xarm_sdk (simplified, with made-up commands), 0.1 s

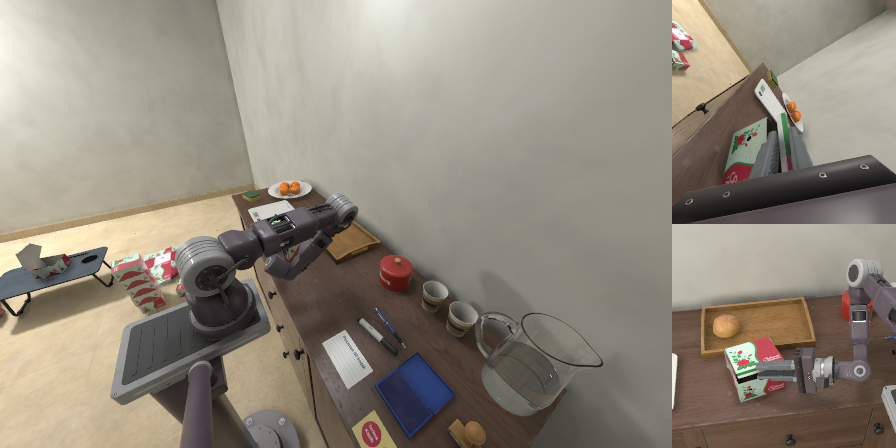R 324 345 116, 28 94 -18, 31 8 95, 17. Camera 156 -384 607, 44 72 -54, 85 -52 0
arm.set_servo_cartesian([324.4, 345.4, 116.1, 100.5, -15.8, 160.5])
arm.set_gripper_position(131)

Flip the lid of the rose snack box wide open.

arm.set_servo_cartesian([327.3, 346.1, 127.5, 102.9, -19.8, 159.8])
arm.set_gripper_position(82)
